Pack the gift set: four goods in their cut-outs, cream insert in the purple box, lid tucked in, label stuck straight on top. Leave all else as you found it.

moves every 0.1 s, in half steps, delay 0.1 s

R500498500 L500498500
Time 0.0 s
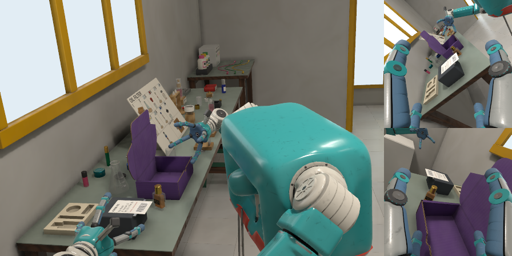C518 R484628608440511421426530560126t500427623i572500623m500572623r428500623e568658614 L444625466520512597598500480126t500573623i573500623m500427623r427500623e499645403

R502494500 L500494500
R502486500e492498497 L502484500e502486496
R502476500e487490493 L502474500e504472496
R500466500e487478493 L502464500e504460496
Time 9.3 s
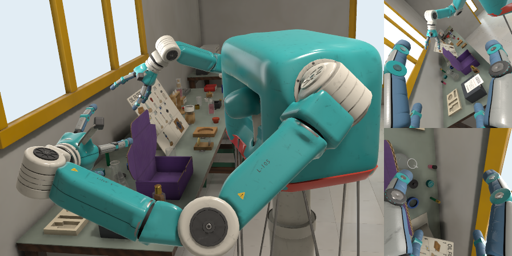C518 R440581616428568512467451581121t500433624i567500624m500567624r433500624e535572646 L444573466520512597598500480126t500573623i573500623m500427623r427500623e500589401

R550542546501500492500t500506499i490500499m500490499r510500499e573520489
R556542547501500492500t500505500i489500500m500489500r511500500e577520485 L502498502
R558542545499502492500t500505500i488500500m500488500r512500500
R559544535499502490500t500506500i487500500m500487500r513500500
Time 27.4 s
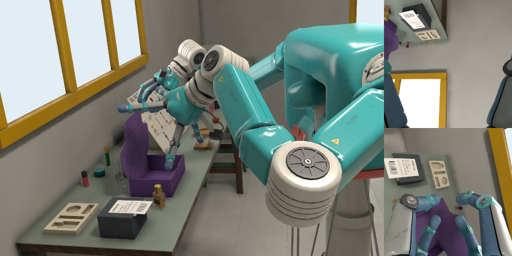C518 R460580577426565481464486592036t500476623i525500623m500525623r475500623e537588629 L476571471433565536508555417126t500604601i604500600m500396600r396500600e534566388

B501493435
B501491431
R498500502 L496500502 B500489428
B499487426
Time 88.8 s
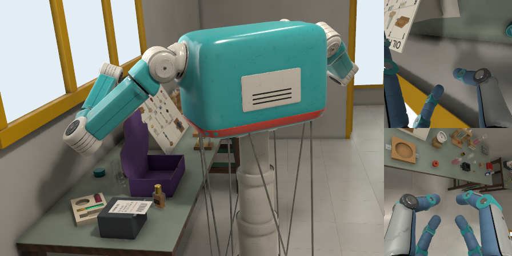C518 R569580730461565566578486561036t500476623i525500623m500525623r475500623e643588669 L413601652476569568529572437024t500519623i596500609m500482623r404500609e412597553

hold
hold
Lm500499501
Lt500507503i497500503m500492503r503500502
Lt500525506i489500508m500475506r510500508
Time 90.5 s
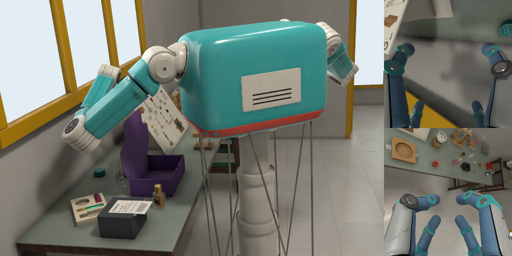C518 R569580730461564566578486561036t500476623i525500623m500525623r475500623e643588669 L411604652476574562530567432121t500567623i567500623m500432624r433500624e411596555

L473590492447492487500t500494500i488500500m500510499r511500500
L479602490445492487500t500495500i488500500m500511500r511500500
L485606485449494489500t500495500i488500500m500512500r511500500
L490608479457494492500t500494500i488500500m500512500r511500500
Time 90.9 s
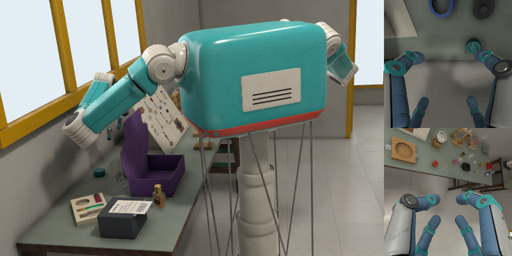C518 R569580730461565566578486561036t500476623i525500623m500525623r475500623e643588669 L405627649482595525540530413094t500555623i550500623m500448623r449500623e409594565

L495606472469496493500t500493500i495500500m500511500r510500500
L499590472482498496500t500492500i495500500m500505500r505500500
L500576474490498499500t500491500i497500500m500504500r504500500
L500552482t500495500i499500500m500501500r501500500
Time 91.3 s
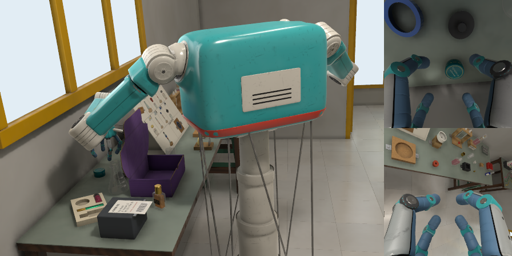C518 R569580730461565566578486561036t500476623i525500623m500525623r475500623e643588669 L404649643486599504543509410075t500547623i542500623m500458623r458500623e412598569

L503532488t500499500i492500499m500508499r508500499
L501512494t500497500i499500500m500501500r501500500
Lt500496499i495500499m500505499r505500499
Lt500497500i502500500m500498500r498500500
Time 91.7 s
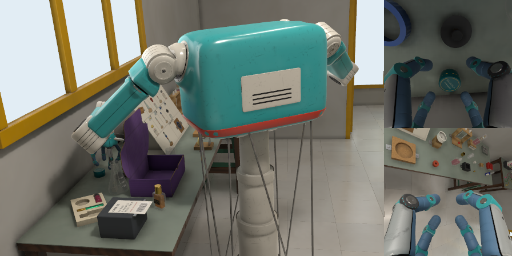C518 R569580730461565566578486561036t500476623i525500623m500525623r475500623e643588669 L404655640486599503543509410066t500542623i538500623m500462623r462500623e414600567

hold
hold
L496496500
L492494501r499500500
L488496501
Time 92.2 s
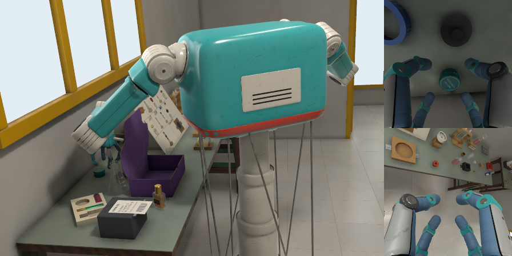C518 R569580730461565566578486561036t500476623i525500623m500525623r475500623e643588669 L404655641486599503543509410066t500540623i539500623m500461623r461500623e414600567

L486500501
L488508501
L492514501
L496522498
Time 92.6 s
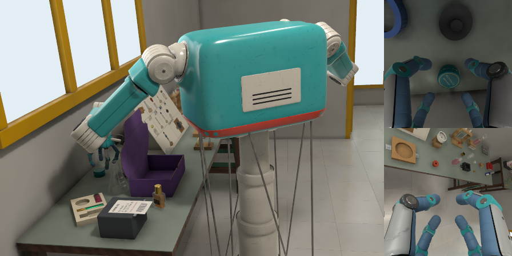C518 R569580730461565566578486561036t500476623i525500623m500525623r475500623e643588669 L401656641486599503543509410066t500540623i539500623m500461623r461500623e414599568

L500522498
L500518498
L500510500
hold
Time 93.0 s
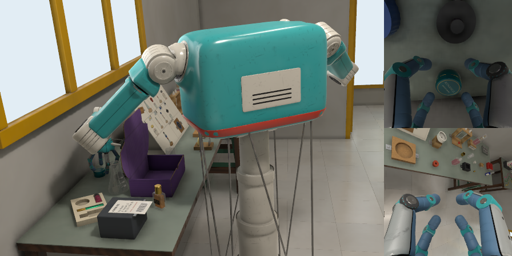C518 R569580730461565566578486561036t500476623i525500623m500525623r475500623e643588669 L401661641486599503543509410066t500540623i539500623m500461623r461500623e415601568

hold
Lt500496500i496500500m500504500r504500500
Lt500488500i488500500m500512500r512500500
Lt500488500r512500500
hold
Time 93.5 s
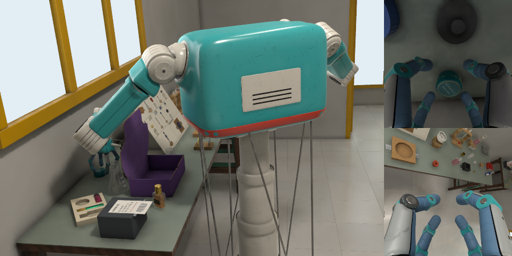C518 R569580730461565566578486561036t500476623i525500623m500525623r475500623e643588669 L401661641486599503543509410058t500535623i536500623m500465623r464500623e415601568

Lt500495499i494500499m500506499r506500499
Lt500497500i498500500m500502500r503500500
Lt500497499i498500499m500503499r503500499
Lt500494498i493500498m500507498r508500498
Lt500499500i499500500m500501500r501500500
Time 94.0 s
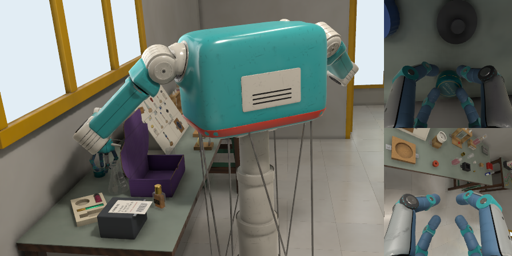C518 R569580730461565566578486561036t500476623i525500623m500525623r475500623e643588669 L401661641486599503543509410038t500525623i526500622m500474622r474500623e415601568

Lt500497499i496500499m500504499r505500499
Lt500501501i502500501m500498501r499500501
Lt500502501i501500501m500498501r497500501
hold
L502496498i501500501m500499501
L504490498
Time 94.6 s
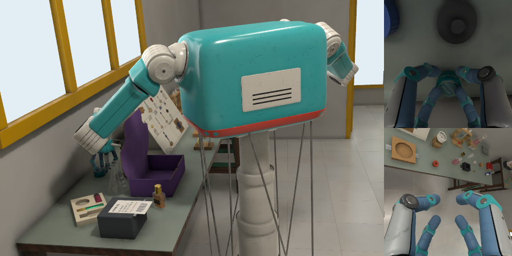C518 R569580730461565566578486561036t500476623i525500623m500525623r475500623e643588669 L401661641486599503543509410035t500524623i524500623m500476623r476500623e415601568

L506484495
L509470491504500500500
L510454481510496503500
L503440462521490508500
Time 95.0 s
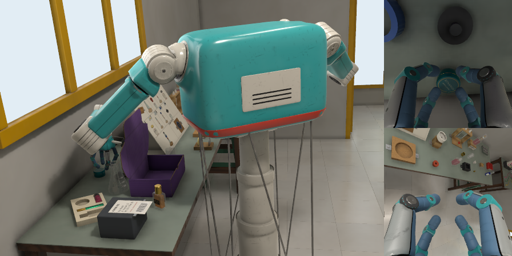C518 R569580730461565566578486561036t500476623i525500623m500525623r475500623e643588669 L402656640486599505544511411036t500525623i525500623m500475623r475500623e414600566

L495432444529484511500
L481428423533478513500
L472430408531474513500
L467444399521470512500
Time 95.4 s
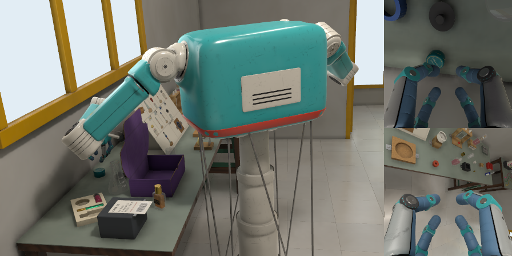C518 R569580730461565566578486561036t500476623i525500623m500525623r475500623e643588669 L399642627475594523553533422036t500525623i525500623m500475623r475500623e413596546

L468466392509468505500
L474498394493466495500
L481528397483466486500
L491554404476470478500
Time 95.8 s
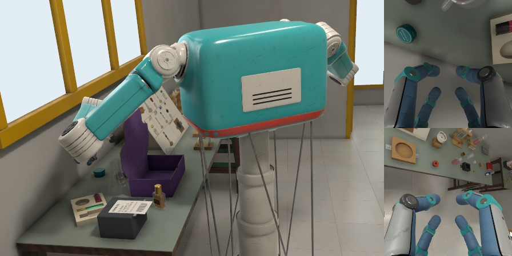C518 R569580730461564566578486561036t500476623i525500623m500525623r475500623e643588669 L393638604469593519570536438036t500525623i525500623m500475623r475500623e419589524

L502570407474474474500
L507566419478480476500
L508556429484486481500
L505538447491492491500
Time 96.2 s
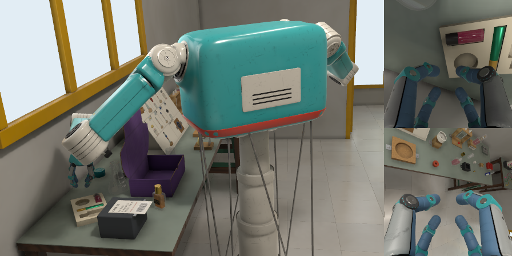C518 R569580730461565566578486561036t500476623i525500623m500525623r475500623e643588669 L394651585484599498584513448036t500525623i525500623m500475623r475500623e423589518

L505524465
L503510484
hold
hold
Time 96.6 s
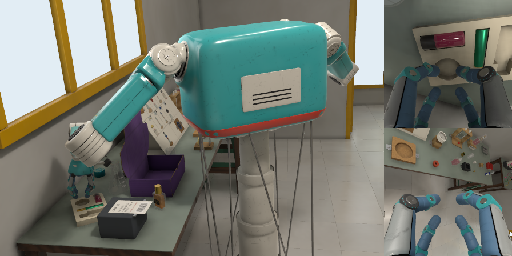C518 R569580730461565566578486561036t500476623i525500623m500525623r475500623e643588669 L395656578486599495586509449036t500525623i525500623m500475623r475500623e426589515

L499488506502504504500
L497478516507506509500t500505500i504500500m500496500r496500500
L497466532514512519500t500513500i513500500m500487500r487500500
L497458551518518526500t500514500i514500500m500486500r486500500
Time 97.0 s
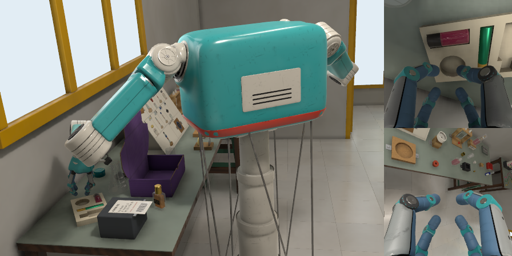C518 R569580730461565566578486561036t500476623i525500623m500525623r475500623e643588669 L394654581481598499583515447041t500527623i527500623m500474623r473500623e426589514

L495454573523524530500m500489500
L496456593525526528500
L501464604520528518500
L506476612515530511500
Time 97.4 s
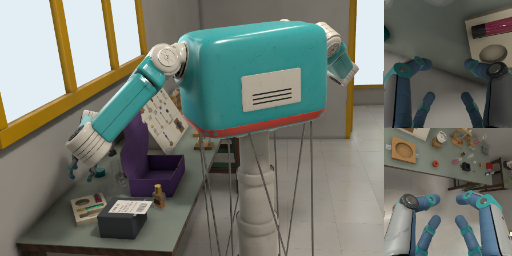C518 R569580730461564566578486561036t500476623i525500623m500525623r475500623e643588669 L393645599464591520567540438065t500539623i539500623m500461623r461500623e425590516

L513490615506528501500
L520504613493526495500
L528520604481526490500
L535532593472524484500
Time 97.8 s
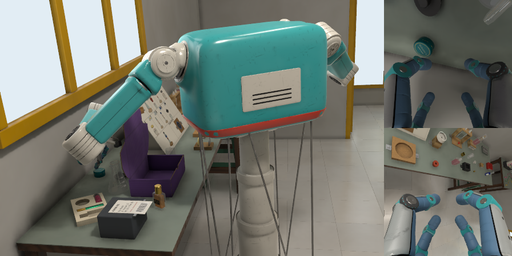C518 R569580730461564566578486561036t500476623i525500623m500525623r475500623e643588669 L396644624469591527553540425066t500540623i539500623m500461623r461500623e417595534

L535538577468520483500
L531538557467516485500
L523530536475512490500
L516520521483508493500
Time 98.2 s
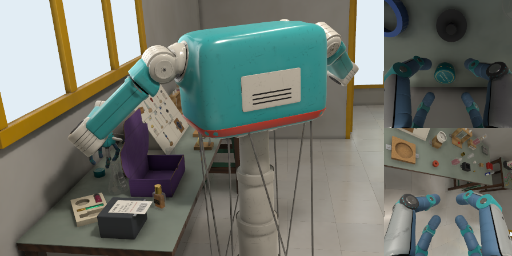C518 R569580730461565566578486561036t500476623i525500623m500525623r475500623e643588669 L403653639483598508545515412066t500540623i539500623m500461623r461500623e413599560

hold
L502500500498500498500
L500498498
hold
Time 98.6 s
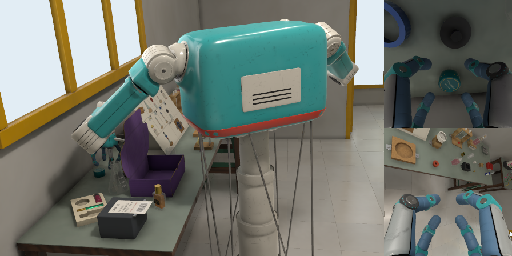C518 R569580730461565566578486561036t500476623i525500623m500525623r475500623e643588669 L405655640485599503543509410066t500540623i539500623m500461623r461500623e414600566

hold
L496498500
L488500501
L480502504
L472502507500500502500
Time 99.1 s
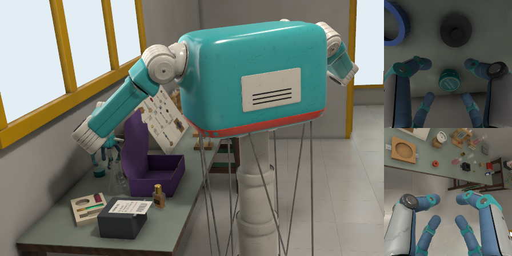C518 R569580730461565566578486561036t500476623i525500623m500525623r475500623e643588669 L404656640485599503543509410066t500540623i539500623m500461623r461500623e414600567

L468504507
L468508507
L474514506
L482520504
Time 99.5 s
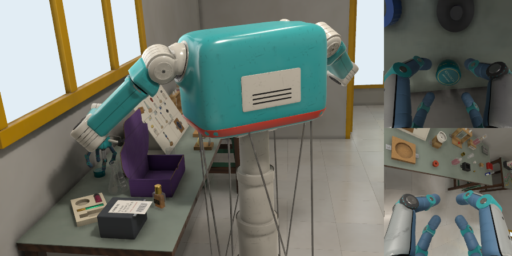C518 R569580730461565566578486561036t500476623i525500623m500525623r475500623e643588669 L397657642485599503543509410066t500540623i539500623m500461623r461500623e413599569

L490526501
L498528500
L502522500
L502512498
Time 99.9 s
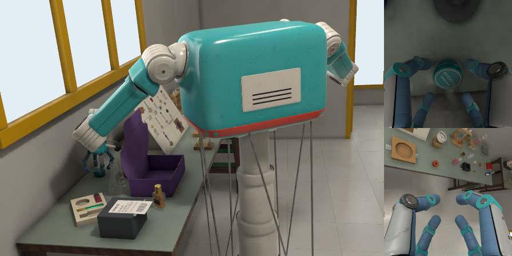C518 R569580730461565566578486561036t500476623i525500623m500525623r475500623e643588669 L395663643485599503543509410066t500540623i539500623m500461623r461500623e414600571

L500504498
hold
hold
Lt500496500i496500500m500504500r504500500
Lt500488500i488500500m500512500r512500500
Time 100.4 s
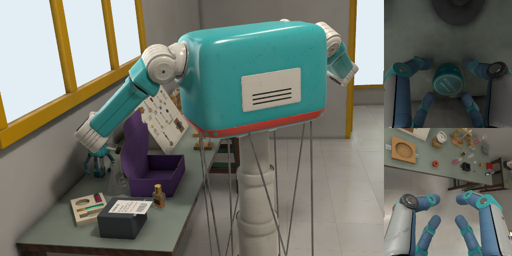C518 R569580730461565566578486561036t500476623i525500623m500525623r475500623e643588669 L395665643485599503543509410066t500540623i539500623m500461623r461500623e415601571

Lt500488500i488500500m500512500
hold
Lt500496498i494500498m500507498r506500498
Lt500493497i489500496m500511496r510500496
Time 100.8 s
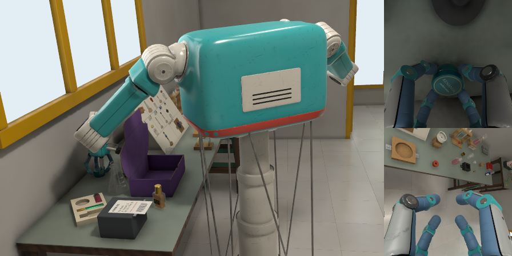C518 R569580730461565566578486561036t500476623i525500623m500525623r475500623e643588669 L395665643485599503543509410044t500529623i529500623m500471623r471500623e415601571

Lt500490497i486500495m500514495r513500496
Li487500496
Lr511500497
Lt500492497
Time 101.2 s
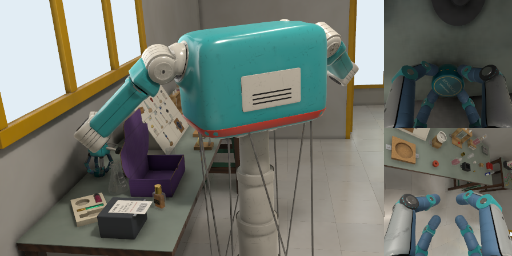C518 R569580730461565566578486561036t500476623i525500623m500525623r475500623e643588669 L395665643485599503543509410041t500527623i528500623m500472623r473500622e415601571

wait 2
L506492497
L512486495502500502500
L517474492504500502500
L523462488506498501500
